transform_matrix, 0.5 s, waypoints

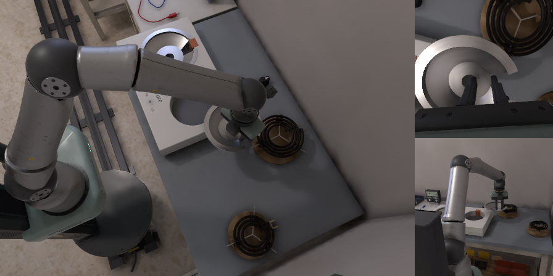R 590 -92 102, 1 0 -100, 34 -94 0, 25. Base. Camera 391 -322 868, 13 31 -94, 91 -41 -1
matrix: 0.941 0.339 0.008 0.590 0.339 -0.941 -0.001 -0.092 0.007 0.004 -1.000 0.102; gripper: 0.025
base: 0.000 0.000 0.000

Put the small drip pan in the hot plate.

matrix: 0.376 0.926 0.006 0.551 0.926 -0.376 0.007 0.023 0.009 0.003 -1.000 0.100; gripper: 0.000
